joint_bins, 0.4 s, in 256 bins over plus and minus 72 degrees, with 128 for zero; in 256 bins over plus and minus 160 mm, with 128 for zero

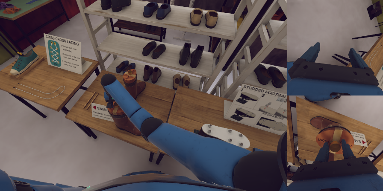R joints -36 40 61 0 -101 33, 552 121 339, 0 0 -100, -5 100 0, 42. L joints 74 -3 120 0 -82 -142, 200 646 358, 15 55 -82, 90 27 35, 94. Torso joints 828. Base. Head -6 54. Camera 103 -7 1044, 58 -6 -81, -10 -100 0

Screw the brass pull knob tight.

128 128 129 128 128 42 113 128 128 128 128 128 128 255 128 128 128 128 128 128
